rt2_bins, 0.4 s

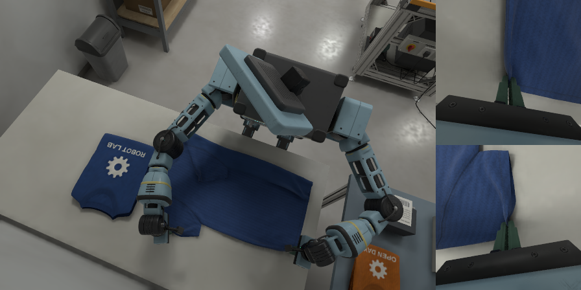R 660 -261 16, -7 14 -99, 90 44 0, 3. L 542 251 16, -1 -18 -98, -100 0 1, 4. Base. Camera 720 -62 1159, -41 -12 -91, -37 93 4

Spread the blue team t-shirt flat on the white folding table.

0 126 127 128 128 128 128 253 127 128 128 128 127 128 255 128 128 128
